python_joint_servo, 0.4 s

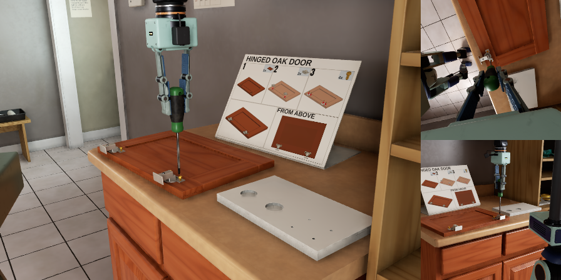R joints -9 16 22 104 -7 62 103, 428 199 204, 0 -2 -100, 94 34 -1, 32. Torso joints 408. Base. Camera 319 -657 378, 20 93 -29, 98 -22 -3
arm.servo_j([-0.150, 0.274, 0.380, 1.815, -0.128, 1.087, 1.805])
arm.gripper.move(0.032)
torso.move(0.408)
base.move(0.000, 0.000, 0.000)

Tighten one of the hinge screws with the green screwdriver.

arm.servo_j([-0.043, 0.294, 0.507, 1.806, -0.170, 1.101, 0.924])
arm.gripper.move(0.022)
